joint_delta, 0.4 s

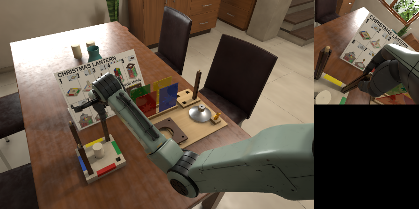R joints -73 26 97 -15 -87 19, 302 604 203, 3 1 -100, 64 76 2, 9, tips 21 36 148, 23 75 150, 8 54 76, -13 52 67. Torso joints 670. Base. Camera -152 191 809, 68 26 -69, 37 -93 1

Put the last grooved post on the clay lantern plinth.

R510544550492408486507t500495500i499506500m500499512r500498510 B500500500
